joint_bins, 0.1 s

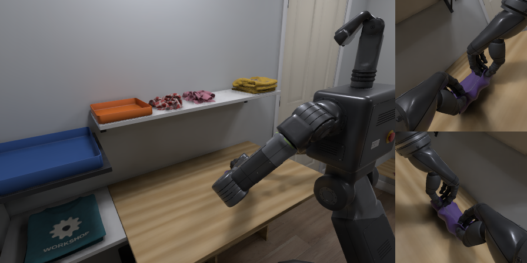R joints 26 25 -66 103 -5 -51 56, 422 16 837, 23 19 -96, 88 37 28, 1, tips 17 42 121, 21 59 124, 4 58 124, -12 55 121, -28 58 109. L joints 26 45 -62 107 8 -35 51, 434 111 837, 22 -20 -95, -86 42 -29, 1, tips 17 -43 121, 20 -58 124, 5 -59 124, -12 -56 122, -28 -57 109. Torso joints 389. Base. Camera -360 841 1493, 81 -47 -35, -52 -85 -5

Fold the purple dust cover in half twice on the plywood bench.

130 128 129 130 132 126 126 0 128 128 128 128 128 128 128 128 128 128 128 128 128 128 128 131 129 128 130 132 126 127 0 128 128 128 128 128 128 128 128 128 128 128 128 128 128 128 128 128 128 128
